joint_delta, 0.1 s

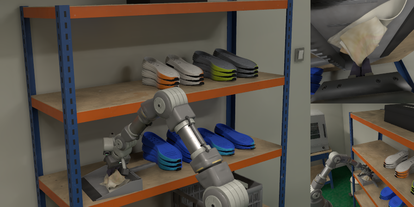R joints -9 35 -3 97 -9 11 14, 679 56 895, 61 1 -79, -1 100 0, 7. Torso joints 7. Camera -920 896 1603, 81 -54 -22, -56 -83 -3

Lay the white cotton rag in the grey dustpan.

R498511499493500503500497
